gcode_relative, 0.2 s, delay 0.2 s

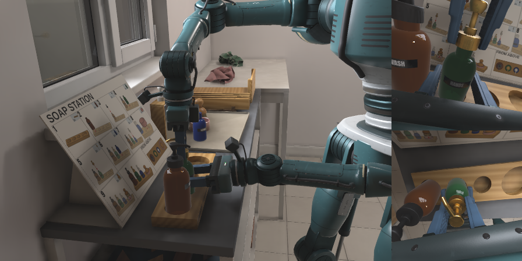R 523 -100 973, 1 1 -100, -39 -92 -1, 31. L 521 -99 906, 86 -50 -12, -50 -87 0, 52. Base. Camera 749 650 1315, -31 -88 -35, -94 35 -5

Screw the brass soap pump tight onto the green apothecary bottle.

T1 G91 G1 X-1.2 Y-0.4 Z-0.3 A-0.3 B-0.1 C-22.4 S0.1
T2 G91 G1 X0.0 Y0.0 Z0.0 A0.0 B0.0 C0.0 S42.9
